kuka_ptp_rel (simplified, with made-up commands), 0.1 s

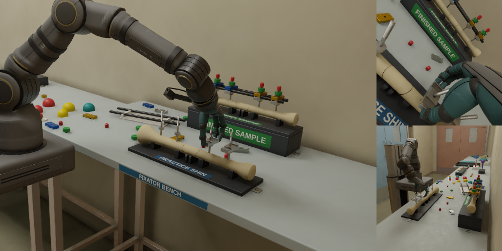R joints 60 35 -9 81 48 56 -92, 360 -427 94, 1 -5 -100, 100 0 1, 48, tips 13 8 104, 20 69 105, 5 68 105. Torso joints 528. Base. Camera -409 -929 423, 76 57 -31, 62 -78 7

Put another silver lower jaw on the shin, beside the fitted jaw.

PTP_REL {A1 0.00, A2 -0.05, A3 0.03, A4 0.18, A5 0.04, A6 -0.11, A7 -0.09}
GRIP(32.9)
SET_thumb({thumb_x -0.7, thumb_y -5.4, thumb_z 0.5})
SET_index({index_x 0.5, index_y 3.3, index_z 0.5})
SET_middle({middle_x 0.1, middle_y 3.1, middle_z 0.6})
